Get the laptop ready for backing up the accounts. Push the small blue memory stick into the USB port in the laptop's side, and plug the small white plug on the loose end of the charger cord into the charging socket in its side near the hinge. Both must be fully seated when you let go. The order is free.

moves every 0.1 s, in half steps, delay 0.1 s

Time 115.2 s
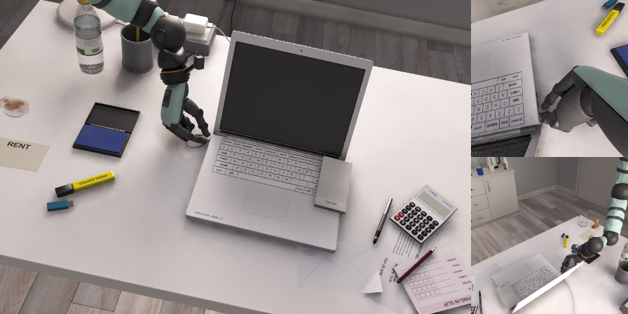C548 R504717467569572493446544428000t515538624i521554626m505544567r488541560l473539554e420624490

hold
hold
hold
R500502500503500500500
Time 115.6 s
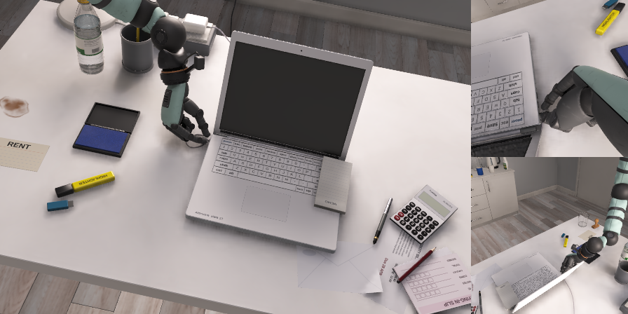C548 R504717467569572493446544428000t515538624i521554626m505544567r488541560l473539554e421624490

R500502500504500498500
R500502500507500498500
R503502500510500498500
R503504500510500498500
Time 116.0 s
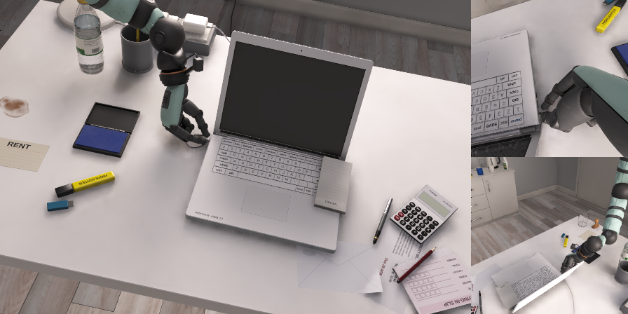C548 R504717467569572495447547430000t515538624i521554626m505544567r488541560l473539554e419624490

R503504500507500498500
R503502500506500500500
R506502500504498498500
hold
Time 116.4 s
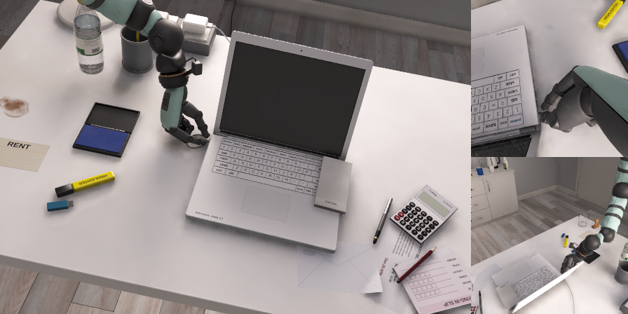C548 R504718467570571499447551432000t515538624i521554626m505544567r488541560l473539554e417624490

R506502500t501506499i499493497
Ri499492497l500500499
Rt501507498m500500499r500501499
Rt502507498
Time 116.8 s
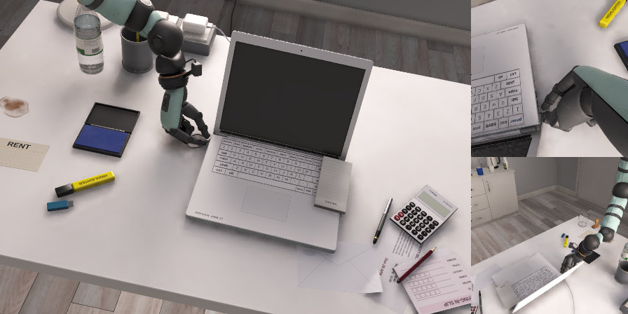C548 R504718467571571500448552432000t514538625i521554625m505544567r488541560l473539554e417624490

hold
Rm500500499r500500499l500501499
R503500500
R500500500
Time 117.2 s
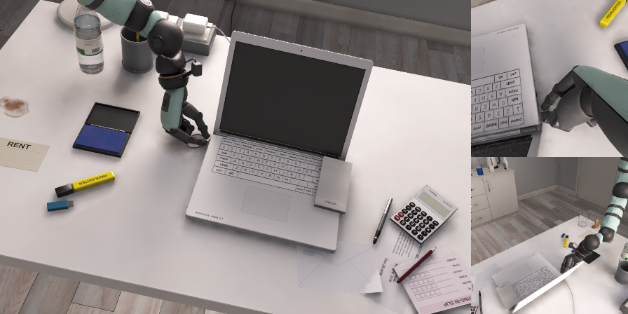C548 R504718467571571500448552432000t514539624i521554625m505544566r488542559l472539553e417624490

R499498502500502500500
R496498502500502497500
R496496502498504493500t501503499i500498499
R494496500496504489500m500500501r500500501l500499501
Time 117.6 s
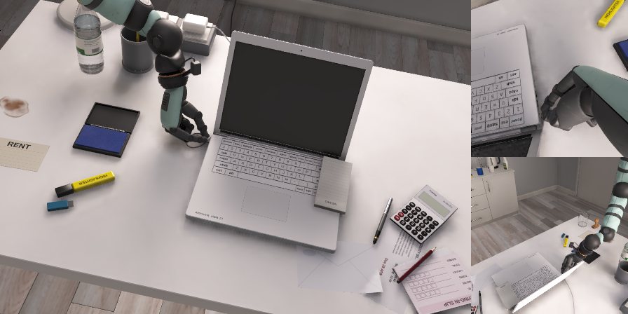C548 R504717467572570499448553433000t515541624i521550624m505544565r488542558l472540553e416624490

Ri500499500m500499502
Rr500499502l500499502
hold
Rm500500501
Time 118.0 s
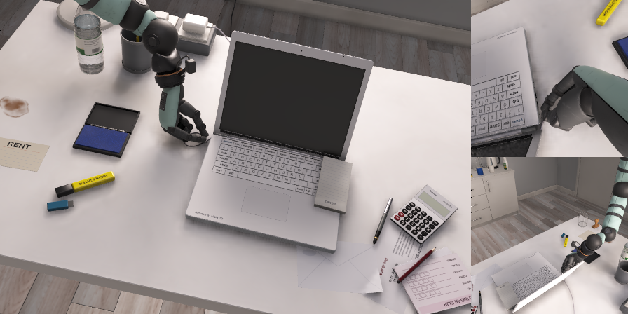C548 R504717467575566497449554433000t515541624i521551625m505544567r488541560l473538554e415623489

hold
R500500500498496509500t501500500i500501500m500500502r500500501l500500501
R499500502496492520500t500495500i500505500m500500504r500499504l500499503
R503500503494490529500t500492501i501508501m500500506r500499505l500499504
